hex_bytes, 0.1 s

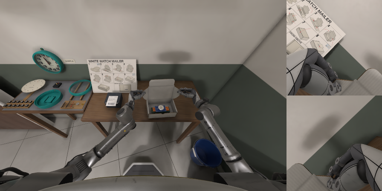R 272 518 494, -87 19 45, 46 0 89, 0, tips 17 42 134, 26 57 136, 6 55 134, -12 52 131. L 0 520 482, 83 18 53, 54 0 -84, 0, tips 17 -44 134, 21 -58 135, 7 -56 134, -12 -53 131. Base. Head 0 49. Camera 1479, 0 75 66, 100 0 0

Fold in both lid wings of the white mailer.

8077C380775B804817FFF80080080080080080080080080080080080080E84580C8A980A7D7FFF7F480A802800800800800800800800800800800800800800800
